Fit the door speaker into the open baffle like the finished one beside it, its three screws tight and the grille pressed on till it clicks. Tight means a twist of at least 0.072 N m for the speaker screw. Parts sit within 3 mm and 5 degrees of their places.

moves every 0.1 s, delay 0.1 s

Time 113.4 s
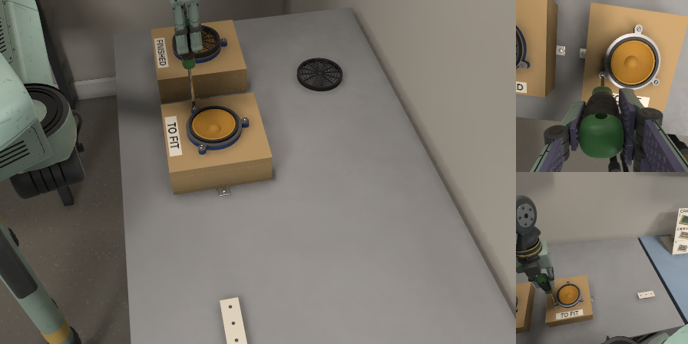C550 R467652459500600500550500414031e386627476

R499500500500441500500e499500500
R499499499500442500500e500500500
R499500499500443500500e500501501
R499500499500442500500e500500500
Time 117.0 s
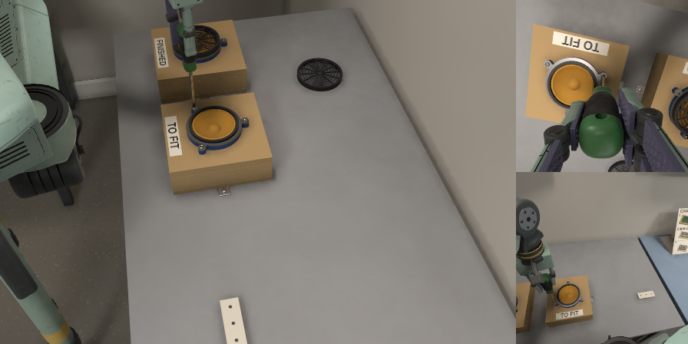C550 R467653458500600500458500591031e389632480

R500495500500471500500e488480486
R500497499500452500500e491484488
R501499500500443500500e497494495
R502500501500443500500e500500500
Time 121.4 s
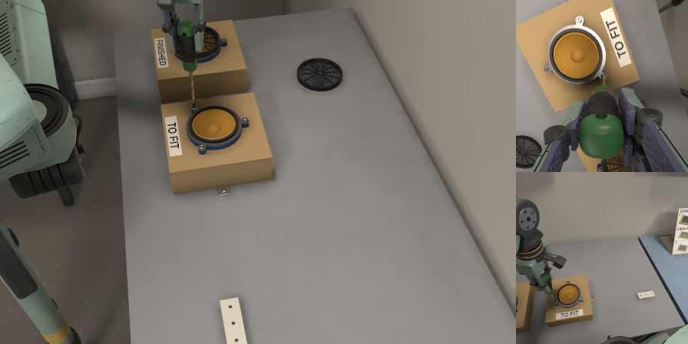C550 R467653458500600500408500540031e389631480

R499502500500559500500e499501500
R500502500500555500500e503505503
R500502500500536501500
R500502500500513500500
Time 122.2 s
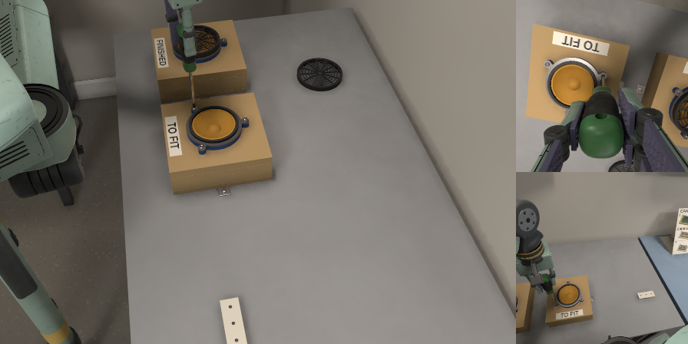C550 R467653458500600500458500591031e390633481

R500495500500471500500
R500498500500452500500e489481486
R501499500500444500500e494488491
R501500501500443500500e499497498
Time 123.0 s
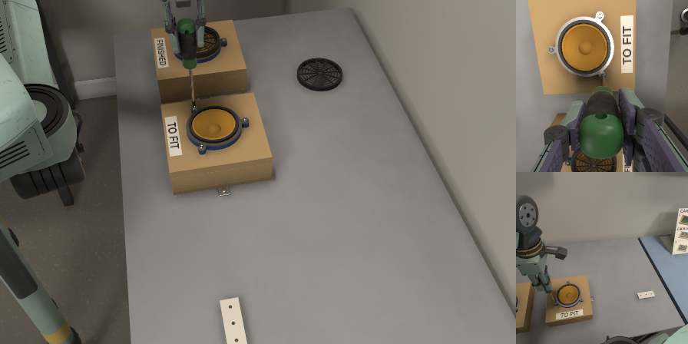C550 R468652459500600500406500466031e386626476

R500500501500441500500e500501500
R499500501500441500500e499500500
R499500501500443500500e499501501
R499500500500442500500e499501500
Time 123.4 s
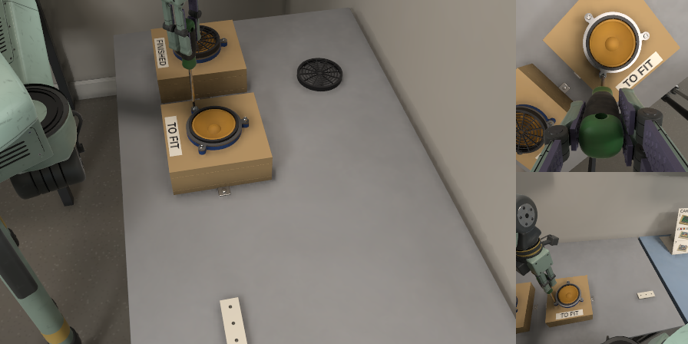C550 R467652459500600500478500402031e386627476

R499500500500443500500e500501500
R499499500500443500500e500500500
R499500500500442500500e499499499
R499500500500442500500e500501500
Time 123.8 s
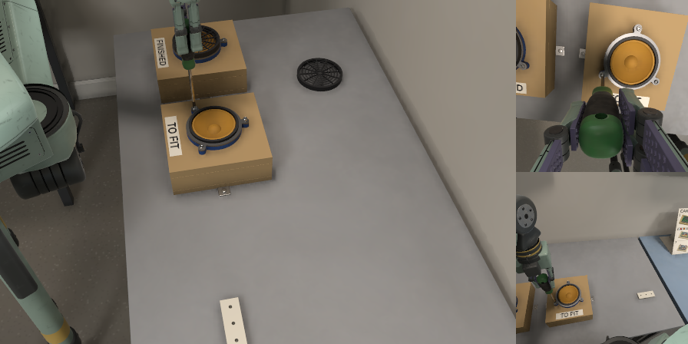C550 R467652459500600500560500420031e386627476

R499500500500442500500e500501500
R499500500500442500500e500501501
R499500499500442500500e500499500
R499500499500441500500e500500500
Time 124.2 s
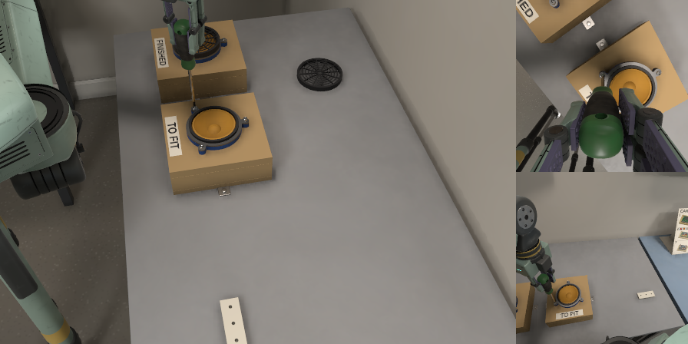C550 R467652459500600500599500485031e385627476

R499500499500443500500e500500500
R500500499499445500500e500500500
R500503499499466500500e500502501
R500505500500493500500
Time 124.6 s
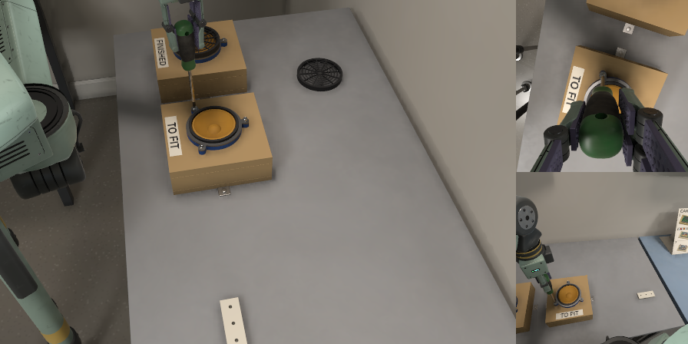C550 R467653459500600500584500554031e385627476

R500504501500523500500
R501502501500546500500e510515511
R501502501500557500500e505506505
R501502500500559500500e500501501
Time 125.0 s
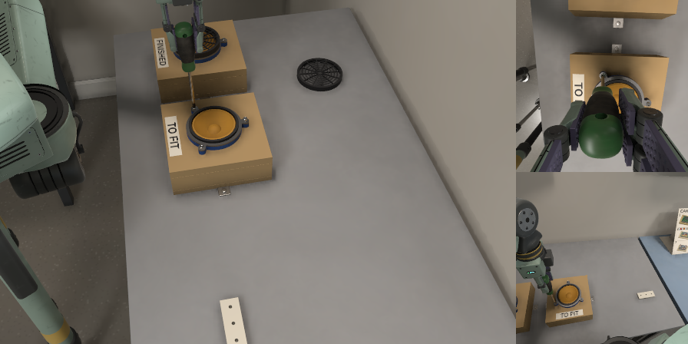C550 R467653459500600500600500501031e388631479

R501502500500559500500e501502501
R501502501500561500500e501502501
R501502501499560500500e500502501
R501502500499560500500e500500500
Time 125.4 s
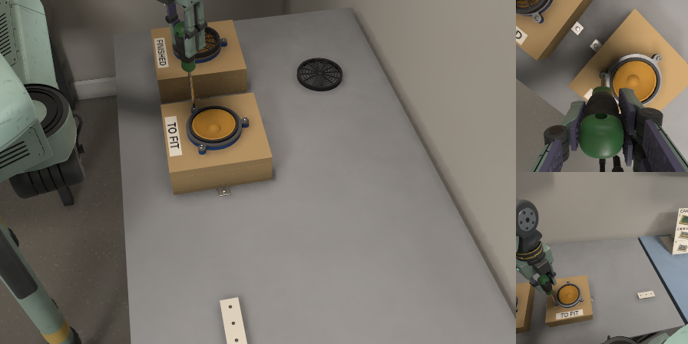C550 R467653459500600500565500424031e388632480

R501502500500560500500e499499499
R501502500500560500500e501500500
R501502500500559500500e502503502
R501502499500560501500e501499500
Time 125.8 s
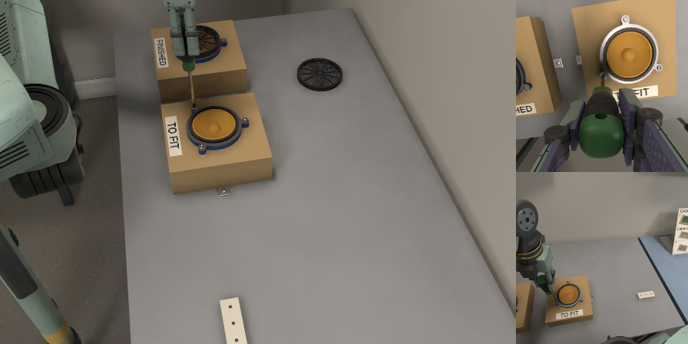C550 R467653459501600500482500402031e388632480

R501502499500560501500e501499500
R501501499500560500500e502501501
R500502500500560500500e500500500
R500502499500559501500e500500500
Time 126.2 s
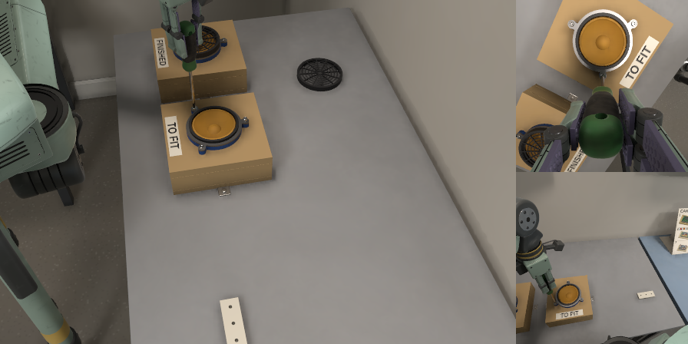C550 R467653459501600500408500462031e388632480

R500502499500559500500e500499499
R500502499500556501500e501500500
R500502500500535501500
R500502500500515500500e501501501
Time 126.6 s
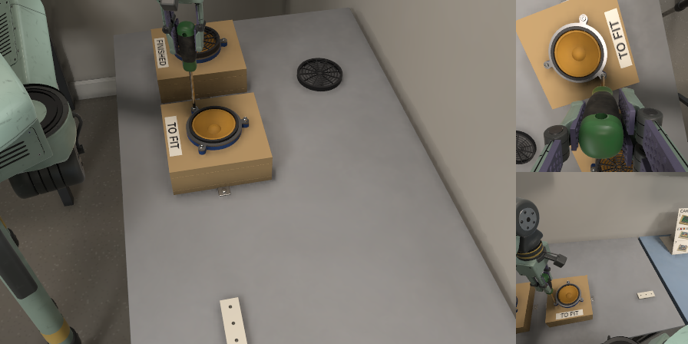C550 R467653458500600500403500523031e389632480

hold
hold
R500496500500496501500
R501491500500489501500
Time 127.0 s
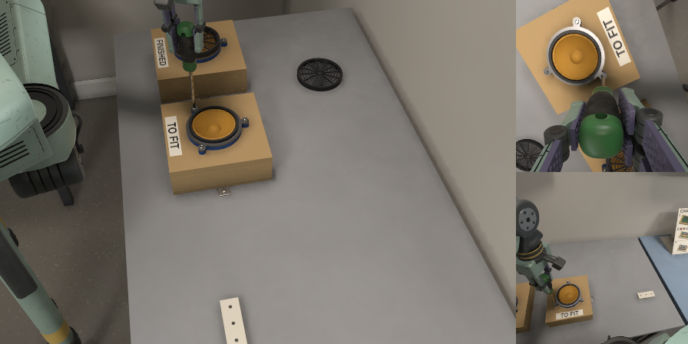C550 R468653459500600500402500519031e388631479

R502489499500476500500
R504493498500464500500e498486491
R509497497500453500500e507493498
R514499495500447500500e513495501
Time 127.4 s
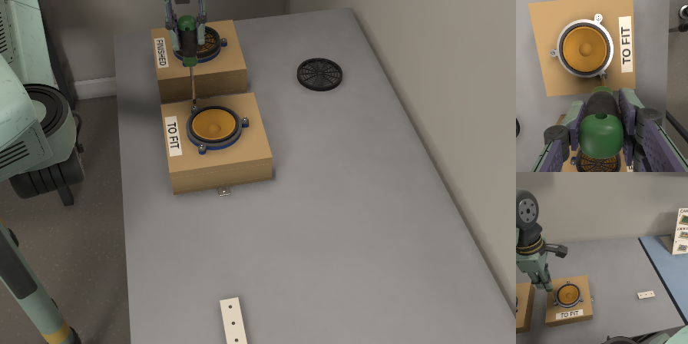C550 R470650457500600500408500461031e389625476

R516499494500445500500e513493500
R516499494500444499500e513492498
R516500494500445499500e513492498
R517500494500444500500e516496501
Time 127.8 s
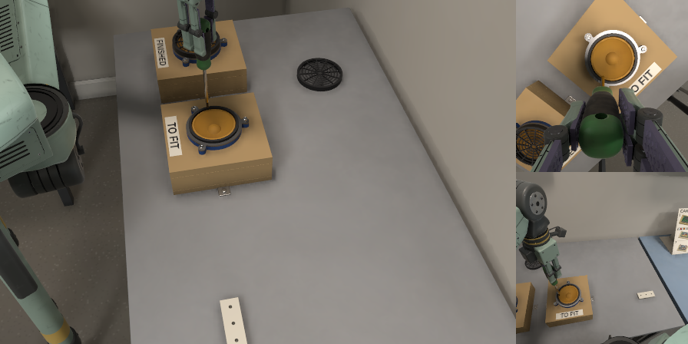C550 R477650455500600500458500409031e395622476

R517500494500444500500e519499503
R517500494500443500500e518499502
R516500494500443500500e518499502
R516500494500444500500e520502504
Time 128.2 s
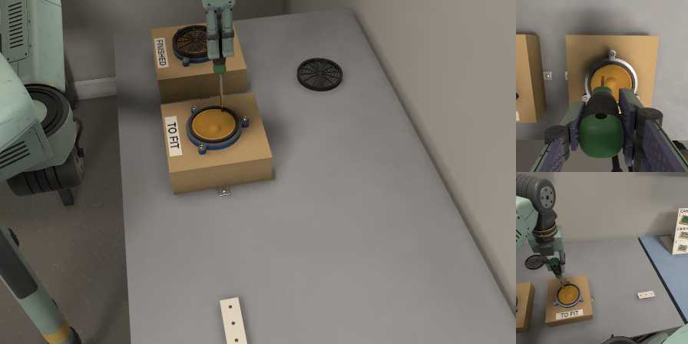C550 R484650452500600500541500409031e403621476

R517500494500444500500e520502504
R516500494500445500500e518500501
R515500495500449500500e518502502
R512500496500458500500e512498499
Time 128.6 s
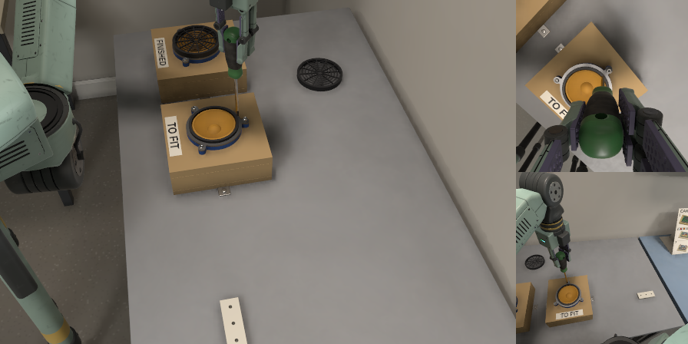C550 R491650450500600500594500467031e412621477

R507500498500475500500e505495497
R502499499501491499500e500497498
hold
R500500500500500500500
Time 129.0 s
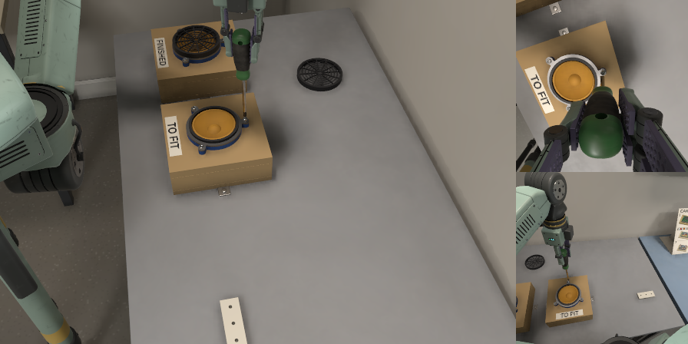C550 R493650449500600501599500489031e412620477

hold
R500502502
R500503504
R500504504
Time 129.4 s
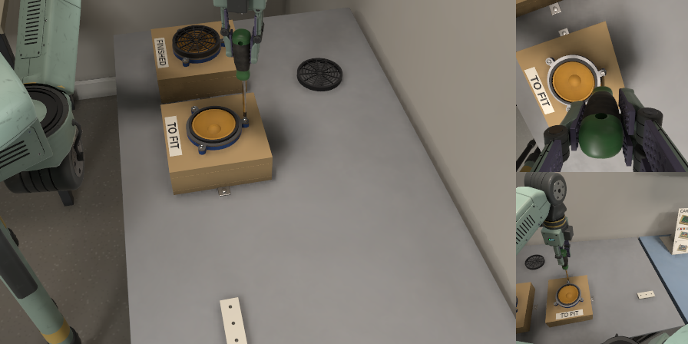C550 R493651450500600500599500489031e412621477

R500504501
R500505500
R500505500500504500500
R500503500500525500500
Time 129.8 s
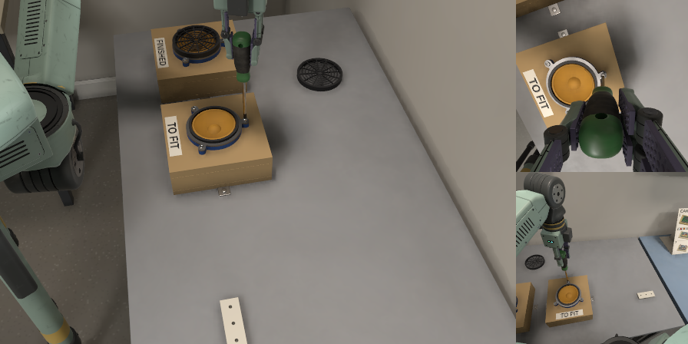C550 R493652450500600500598500482031e412622478

R501503500500547501500
R501502501500556501500
R501502501499559501500e512519509
R500502501499558500500e503506502
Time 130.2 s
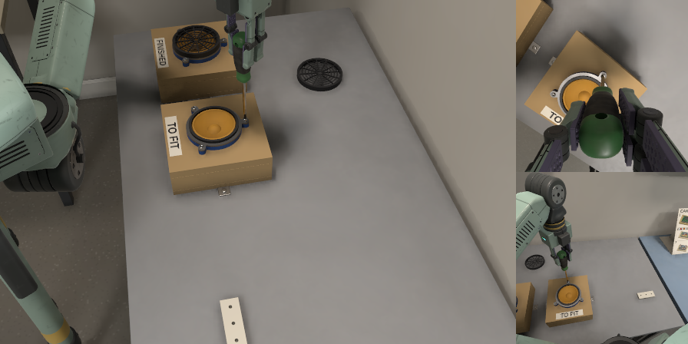C550 R493652450500600500552500415031e419630482

R500502500500558500500e500502501
R501502500500559501500e501500500
R501502500500560501500e501499500
R500502500500559501500e501502501
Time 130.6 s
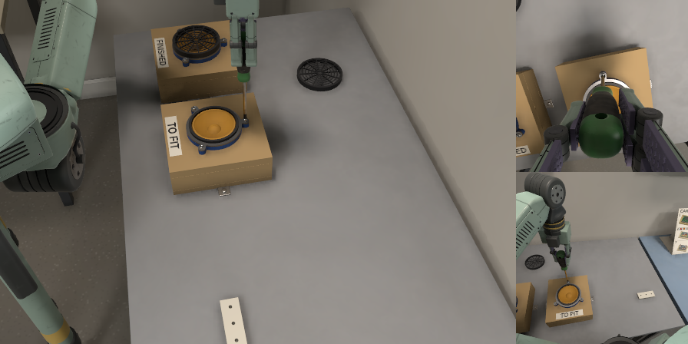C550 R494652450500600500466500406031e419631482

R500502499500558500500e501502501
R500502499500558501500e499499499
R500502499501558501500e501501500
R500502500500559500500e502503501
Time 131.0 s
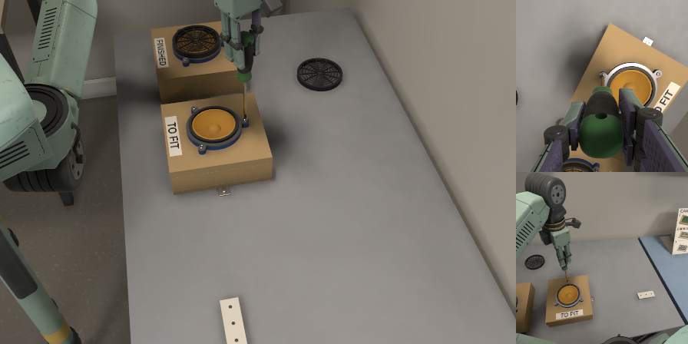C550 R494652450501600500411501455031e419631482

R500502500500559501500e500501501
R500502500501558500500e498497499
R500502499501558500500e499499500
R500502500501559500500e499500500
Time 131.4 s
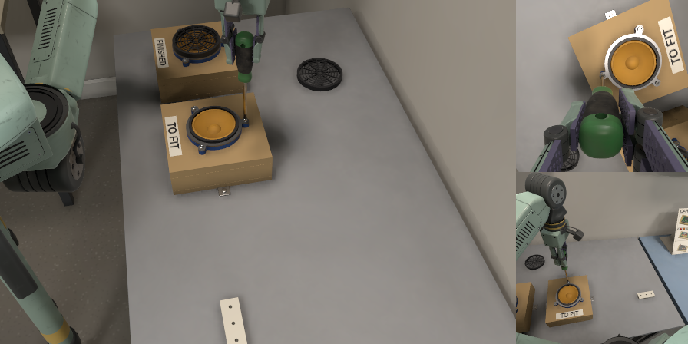C550 R494653450500600500408500540031e419631483

R500502500500560500500e499500500
R499502500500560500500e499502501
R499502500500554500500e498500500
R500502500500533500500e497498499
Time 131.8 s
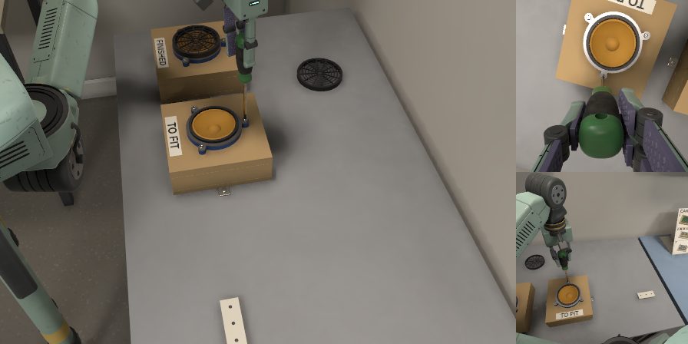C550 R493653449500600500471500596031e419631482

R500502500500513500500
hold
hold
R500498500500496500500
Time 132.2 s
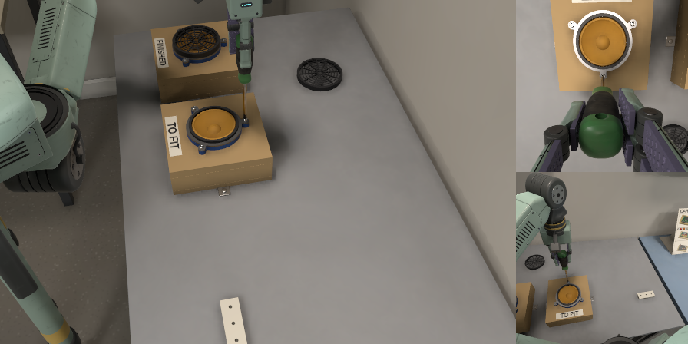C550 R493653449500600500481500598031e419630482

R500495500500489500500
R500495500500470500500
R501498499500452500500e484474486
R501499500500444500500e488481489
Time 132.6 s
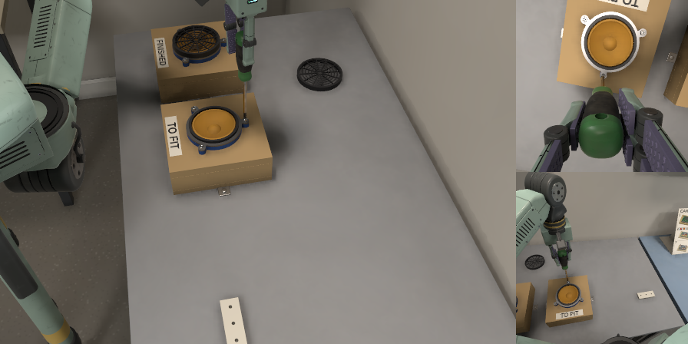C550 R494651449500600500434500575031e415624479

R501499501500443499500e497495497
R501500501500443500500e501502502
R501500501500442500500e502502502
R501500501500442500500e499497498
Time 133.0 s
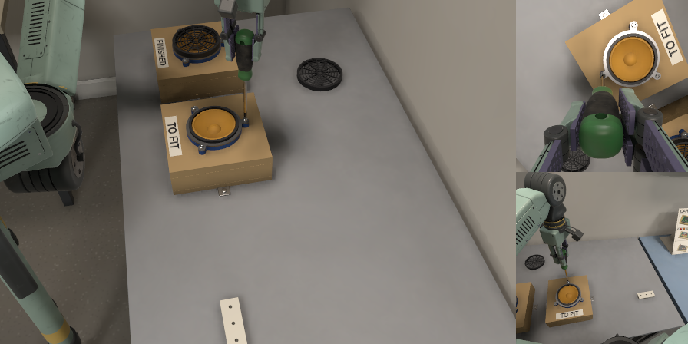C550 R494651450500600500400500508031e414622478

R500500501500443500500e498496497
R500500501500443500500e499499499
R500500501500442500500e501502501
R499500501500442500500e501503502
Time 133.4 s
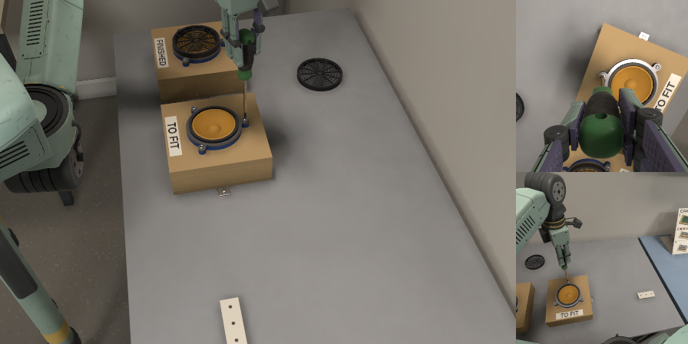C550 R494651450500600500437500422031e414622478

R499500501500442500500e501503502
R499500501500442500500e498498499
R499500501500442500500e497496498
R499500500500442500500e499499499
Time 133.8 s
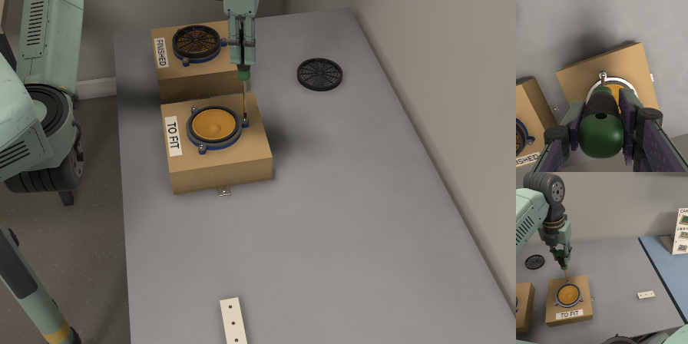C550 R494651451500600500509500400031e413621478

R499500500500442500500e500502501
R499500500500443500500e501502501
R499500500500443500500e501502501
R499500499500442500500e500501501
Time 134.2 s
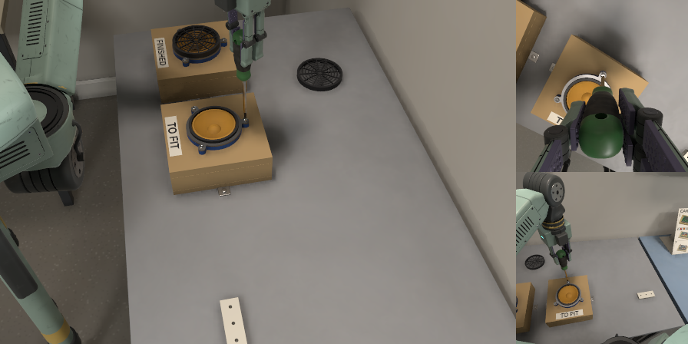C550 R493652450500600500588500453031e413622478

R499500499500443500500e500500500
R499500499500443501500e499500500
R499500499499446500500e500501501
R500502499500466500500
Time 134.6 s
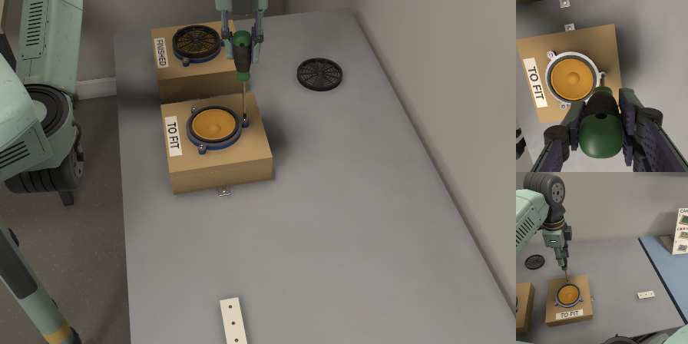C550 R493652450500600500595500531031e413622478

R500505500500493500500e501505503
R500504500500523500500e508515508
R501502500500547500500e512519510
R501502501499556501500
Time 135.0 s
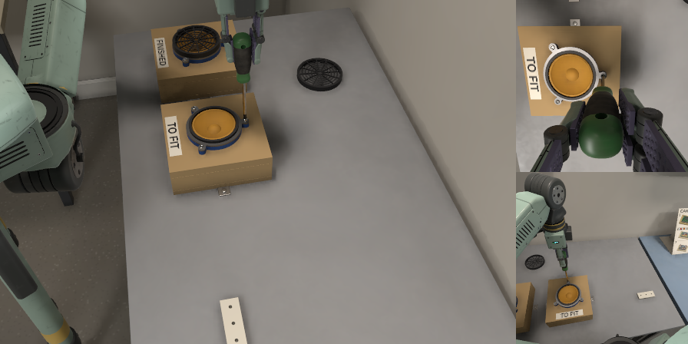C550 R493653450500600501599500488031e416627480

R501502501499558500500e511517509
R500502501499559500500e503506503
R500502500500560500500e499500500
R501502500500560500500e502503501
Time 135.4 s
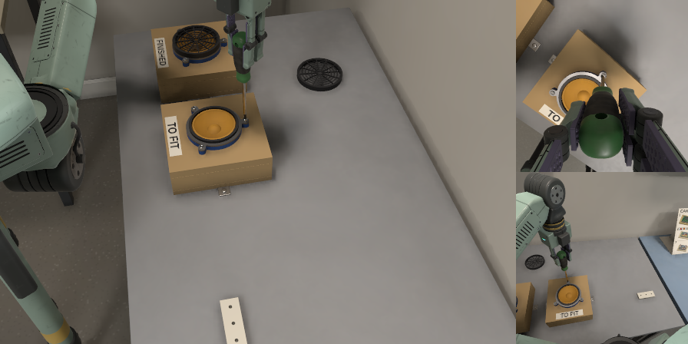C550 R493653450500600501564500423031e418631482

R501502500500560501500e502504502
R501502500500560501500e501500500
R501502500500559500500e498498499
R501502500500560500500e500501500
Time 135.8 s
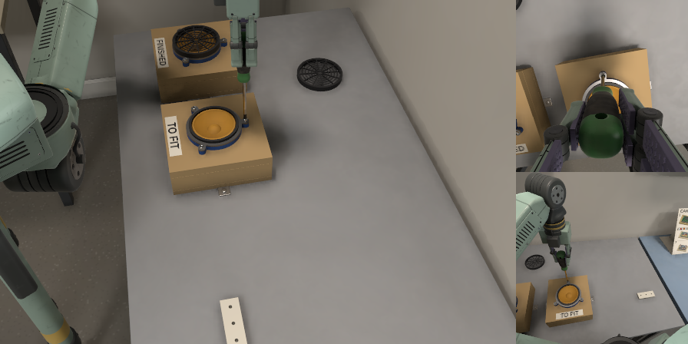C550 R494653450500600501480501402031e419631482

R501502500500560501500e501502501
R501502500500559501500e501500500
R500502499500560500500e499500500
R500502499500560500500e499500500
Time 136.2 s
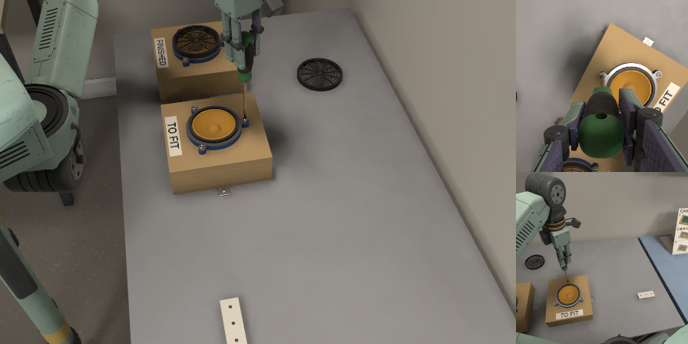C550 R494653450500600500406500465031e419631482

R500502499500560500500e499499500
R500502499500559500500e499499500
R500502499500560500500e501504502
R500502500500559500500e500504502
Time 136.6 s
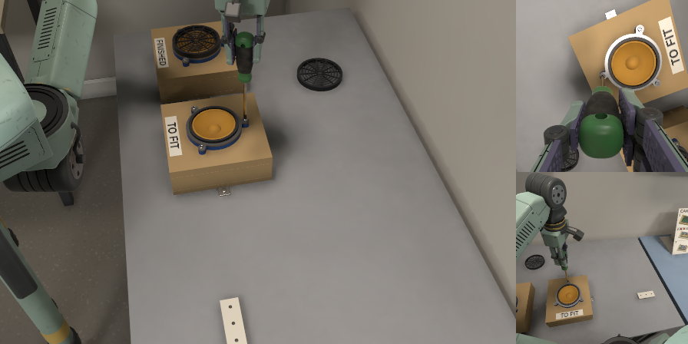C550 R494653450500600500413500550031e419631483

R500502500500560500500e498500500
R499502500500560500500e496498499
R499502500500556499500e501505502
R500502500500535500500
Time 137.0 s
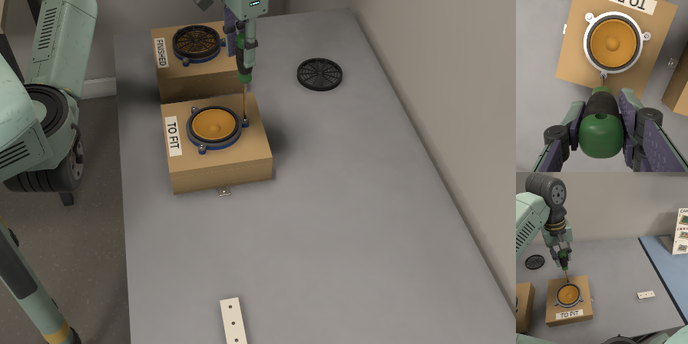C550 R493653450500600500471500596031e419632483

R501502500500512500500
hold
R500502500
R500501500
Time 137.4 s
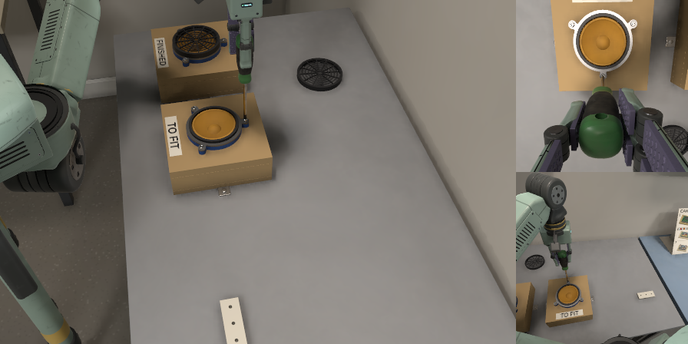C550 R493653449500600500481500598031e420633483

R500498500500497500500
R500495499500490500500
R500495499500471500500
R501498500500452500500e483473487
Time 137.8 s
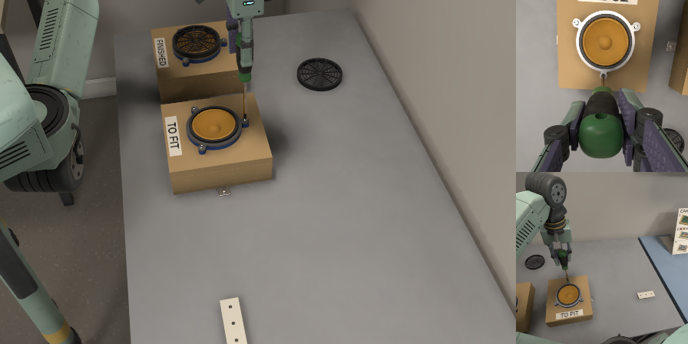C550 R493651449500600500451500587031e418629481

R501500501500444500500e484476487
R501499501500443499500e492489494
R501500501500442499500e497495497
R501500501500442500500e499497498
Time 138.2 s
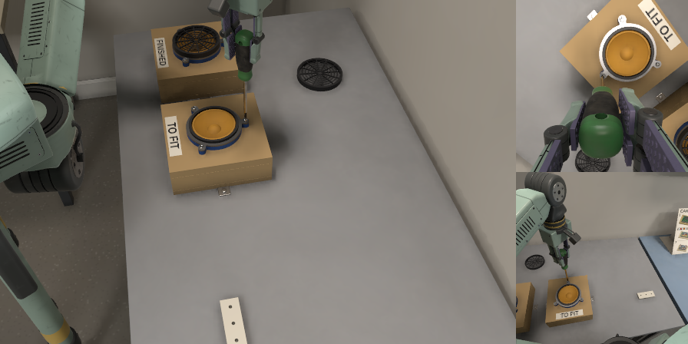C550 R494652450500600500402500519031e414622478

R500500501500443500500e501500500
R500500501500442500500e502502501
R500500501500442500500e501501501
R500500501500442500500e501500500
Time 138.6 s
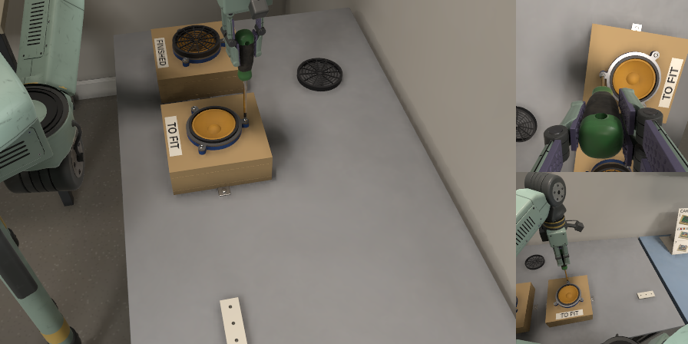C550 R494651450500600500422500438031e414622478

R500500501500443500500e499498499
R499500501500442500500e498498499
R499499501500443500500e499500500
R499500500500442500500e500502501
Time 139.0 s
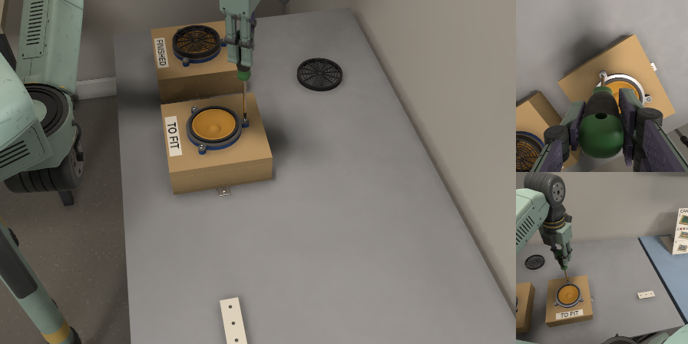C550 R494652450500600500487500401031e414622478

R499500500500442500500e500502501
R499500500500442500500e499500500
R499500500500441500500e499500500
R499500500500442500500e499500500
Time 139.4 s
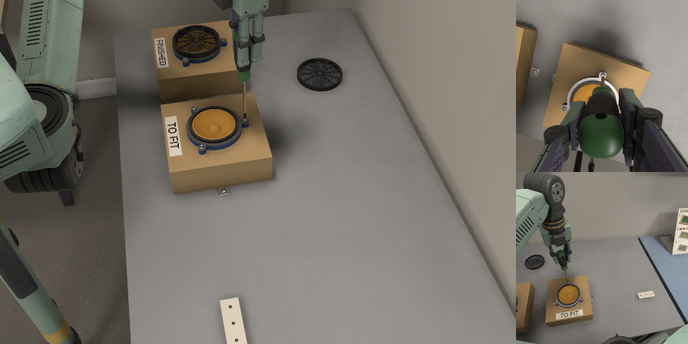C550 R493652450500600500576500435031e413622478

R499500500500443500500e499499499
R499500499500443500500e499499499
R499500499500443500500e500500500
R500500499499447500500e498498499
